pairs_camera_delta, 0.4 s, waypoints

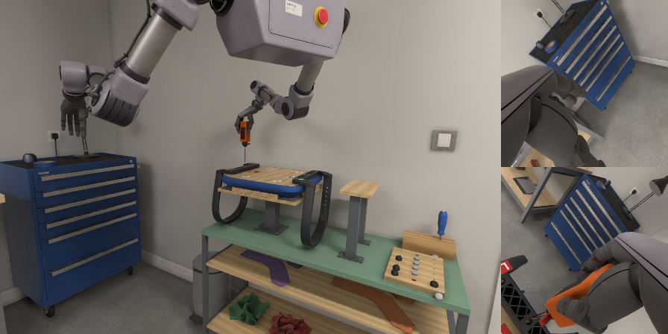R -31 -189 1445, -3 96 28, -98 -8 18, 32, tips 31 25 123, 23 74 126, 5 70 125, -12 64 119, -32 66 109. L -613 -120 993, -2 99 17, 56 15 -81, 96, tips 15 12 123, 26 -105 124, 5 -106 125, -16 -106 122, -40 -102 103. Base. Camera 1263, 2 -99 -17

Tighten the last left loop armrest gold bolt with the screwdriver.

R: position x=-14 y=-22 z=-27 rotation rx=+0.6 ry=-11.9 rz=-1.6 grip=-15 thumb thumb_x=-7 thumb_y=+43 thumb_z=-21 index index_x=-3 index_y=-31 index_z=-11 middle middle_x=-1 middle_y=-10 middle_z=-4 ring ring_x=+0 ring_y=-2 ring_z=-1 little little_x=+0 little_y=+0 little_z=+0 | L: position x=+0 y=+0 z=+0 | base forward=+0 left=+0 turn_left=+0.0
